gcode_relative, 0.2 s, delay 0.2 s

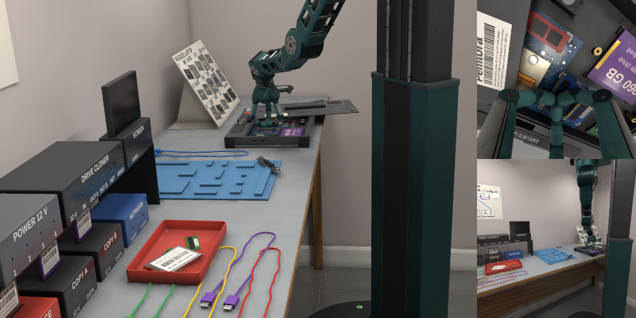R 64 -521 25, -1 0 -100, 56 83 -1, 5, tips 0 -11 136, 9 5 136, -9 5 136. Base. Camera 999 1330 602, -38 -87 -31, -90 42 -6

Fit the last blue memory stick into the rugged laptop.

G91 G1 X0.0 Y-0.1 Z13.7 A0.0 B0.0 C0.0 S21.2
M100 (thumb) 0.0 -7.7 0.7
M100 (index) 7.7 3.9 0.5
M100 (middle) -7.1 3.7 0.7
